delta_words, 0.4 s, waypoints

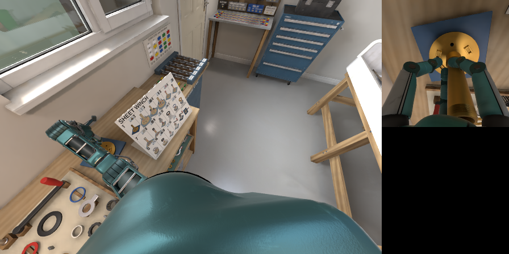R -509 618 304, -3 100 2, 63 4 -78, 12, tips 0 -15 153, 13 7 152, -11 7 152. Base. Camera 704, 1 83 56, 100 -1 0

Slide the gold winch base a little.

R right 30 down 2 near 28 tipnear 2 tipright 2 open 4t500500500i501500500m495503502 B499500500
